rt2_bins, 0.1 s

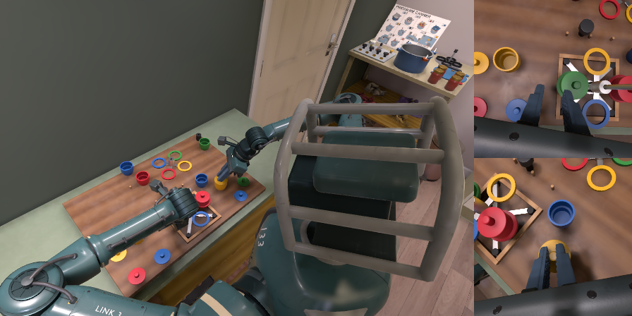R 453 -162 91, 31 40 -86, 78 -63 -1, 10. L 414 85 123, 45 -7 -89, -16 -99 0, 27. Base. Camera 5 315 849, 44 -55 -71, -71 -70 9

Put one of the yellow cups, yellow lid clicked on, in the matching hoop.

0 130 137 140 128 127 141 255 125 133 125 128 124 142 193 128 128 128
